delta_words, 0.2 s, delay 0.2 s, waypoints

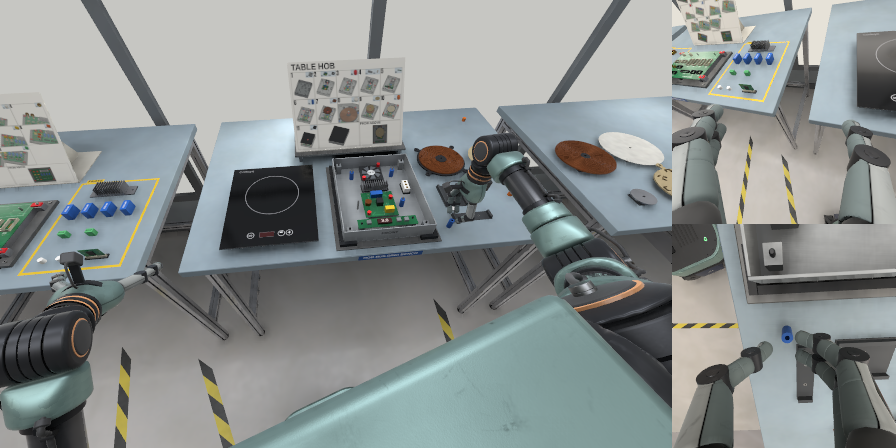R 367 609 511, -1 100 0, -11 0 99, 24, tips 0 -21 145, 12 20 147, -12 20 147. L -444 470 237, -42 59 69, 91 24 34, 126, tips 0 75 145, 12 -74 147, -12 -74 147. Base. Head -22 52. Camera 1537, 0 79 61, 100 0 0

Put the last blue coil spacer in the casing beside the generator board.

R right 1 down 9 away 1 tipaway 0 close 1t500500500i500500500m500500500 L right 0 tipaway 0 B500500500 E503500
